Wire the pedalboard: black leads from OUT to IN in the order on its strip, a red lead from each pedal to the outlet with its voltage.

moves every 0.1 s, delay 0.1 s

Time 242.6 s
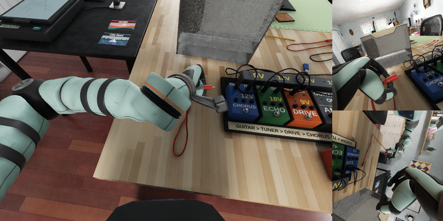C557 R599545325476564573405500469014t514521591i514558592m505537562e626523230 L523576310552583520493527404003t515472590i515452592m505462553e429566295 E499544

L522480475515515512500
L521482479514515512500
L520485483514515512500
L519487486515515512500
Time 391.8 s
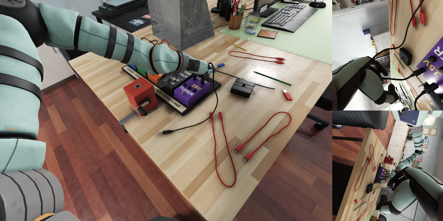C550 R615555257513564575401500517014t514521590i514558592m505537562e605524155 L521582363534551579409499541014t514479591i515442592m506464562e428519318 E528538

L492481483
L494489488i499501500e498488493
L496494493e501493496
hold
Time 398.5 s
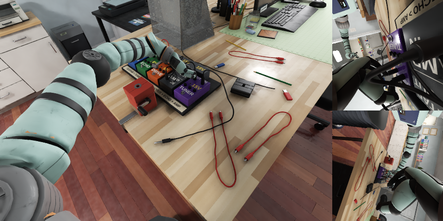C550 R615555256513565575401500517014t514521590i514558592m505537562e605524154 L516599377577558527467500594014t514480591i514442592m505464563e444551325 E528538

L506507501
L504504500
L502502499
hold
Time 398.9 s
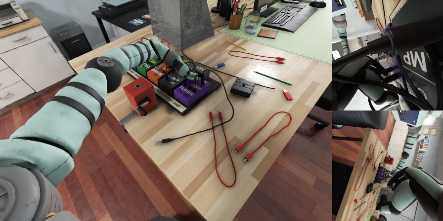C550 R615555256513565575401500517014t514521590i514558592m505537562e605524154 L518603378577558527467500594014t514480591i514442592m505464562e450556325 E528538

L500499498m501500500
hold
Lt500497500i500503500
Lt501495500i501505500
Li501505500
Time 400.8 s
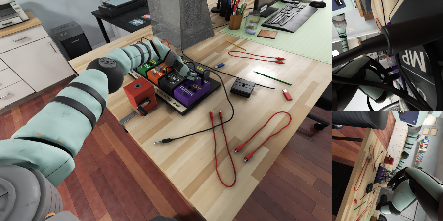C550 R615555257513564575401500517014t514521590i514558592m505537562e605524155 L518603378577558527467500594002t516470589i518448591m506464560e451556325 E528538

Lt501487493
Lt501486492m500500497
Lt501489494i493509495
Lt501496498i496504498m500500501
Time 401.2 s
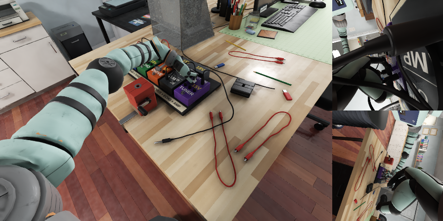C550 R615555257513564575401500517014t514521590i514558592m505537562e605524155 L519603378577558527467501594001t515470590i525449591m506464557e451556325 E528538

Lt501501500i501500500
Lt501502500i504500500
Lt500503500i503499500
Lt500504500i502498500
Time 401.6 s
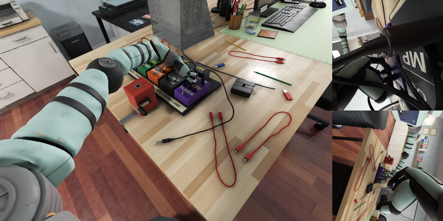C550 R615555257513564575401500517014t514521590i514558592m505537562e605524155 L518603378577558527467500594002t515471590i524448591m506464557e451556325 E528538

Lt500506500i499495500m500500502
Lt499506501i494495501m500500503
Li492497501m500500504
Lt499502500i492499500
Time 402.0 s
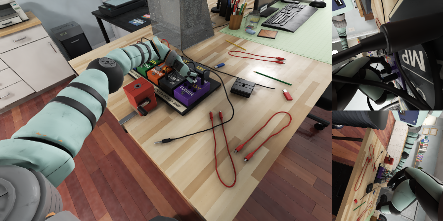C550 R615555256513564575401500517014t514521590i514558592m505537562e605524154 L518603378577558527467500594011t515477590i522443592m506464560e451556325 E528538

Li496500500
L501498498i498500500
L503498498t500497500i498503500m500500502
L503498498t501495500i499505500m500500502
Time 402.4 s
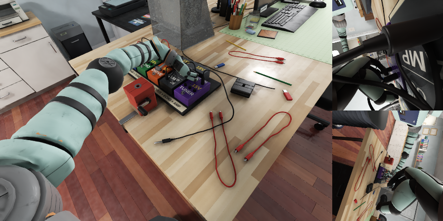C550 R615555256513564575401500517014t514521590i514558592m505537562e605524154 L519603378577558527467500594012t514478590i516443592m506464561e452557325 E528538

Li499505500
Lt500497500i500505500
Li500500499
Lt500499500i500499499
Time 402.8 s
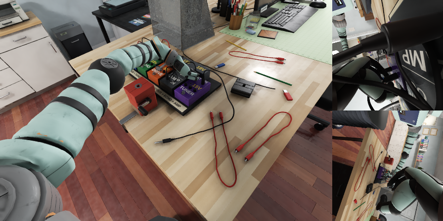C550 R616555257513564575401500517014t514521590i514558592m505537562e605524155 L519603378577557527467500594006t515474590i515447592m506464560e452557325 E528538

Lt500498500
Lt500498500
Lt500497500
Lt500497500
Lt500502500
Lt501496497i501506498m499499501
Lt501490494i502511495m500499498
Lt502486492i503514493m500500498
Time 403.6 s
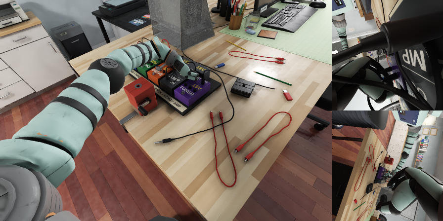C550 R616555257513564575401500517014t514521590i514558592m505537562e605524155 L519603378577557527467500594002t515470590i515448591m505464560e452557325 E528538

Li502512494m500500498
Lm500500498
Li501513493m500500498
Lm500500498
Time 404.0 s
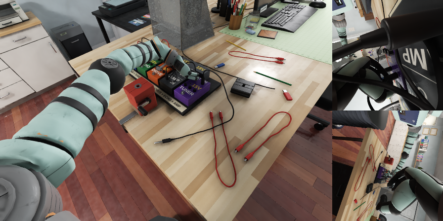C550 R615555257513565575401500517014t514521590i514558592m505537562e605524155 L519603378577558527467500594001t516469589i515449590m505463556e452557325 E528538

Lm500500498
Lt501485492i503515492m500500498
L499500499t503478485i505521485m500499498
L498502499t503477484
L498504499t503477484i505523484
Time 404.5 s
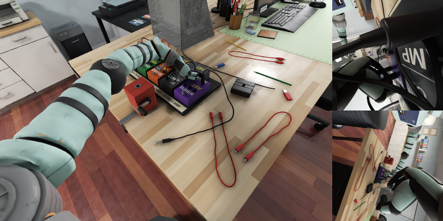C550 R615555257513564575401500517014t514521590i514558592m505537562e605524155 L519603378577558527467500594001t516469589i515448591m506462553e453557325 E528538

L499506499
L498508500
L498509500
L499508499
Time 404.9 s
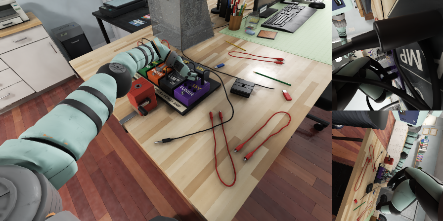C549 R616555257513564575401500517014t514521590i514558592m505537562e605524156 L519604379577557527467501594000t514468589i515448591m505462553e457561324 E528538

L501509499
hold
hold
hold
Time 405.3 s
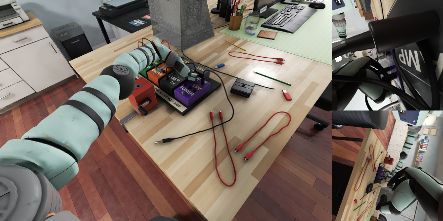C549 R616555257513564575401500517014t514521590i514558592m505537562e606524156 L519604379577558527467501594000t513468588i515448591m505462553e458561324 E528538

L499505499
L498502499
L498500498
L498498498
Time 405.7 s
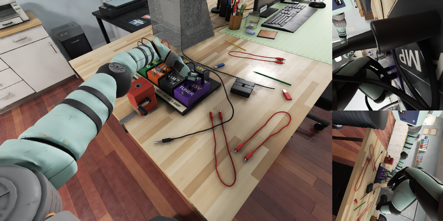C550 R616555257513565575401500517014t514521590i514558592m505537562e605524155 L519604379577558527467501594000t513468588i515448591m505462553e456560324 E528538

L498497498
L498497499
hold
hold
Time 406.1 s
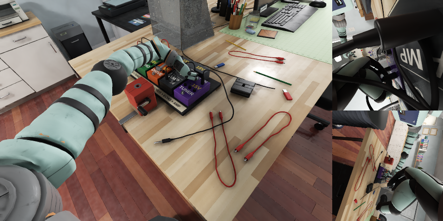C550 R615555256513564575401500517014t514521590i514558592m505537562e605524155 L519603378577558527467500594000t515468589i515448591m505462553e453558324 E528538

L498498498
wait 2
Lt503483489i504519488
Lt501494497i501507497
Lt500501500i500500501
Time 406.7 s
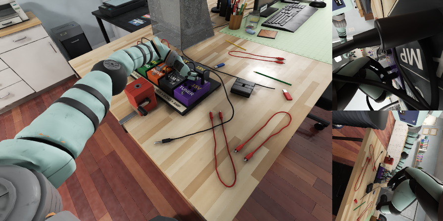C550 R615555256513564575401500517014t514521590i514558592m505537562e605524154 L519603378577558527467500594000t515468589i515448591m505462553e453558324 E528538

L499498498t500501500i500499500
Lt500502500i500499500
Lt500502500i500499499
Lt499508500i499495499m500500501
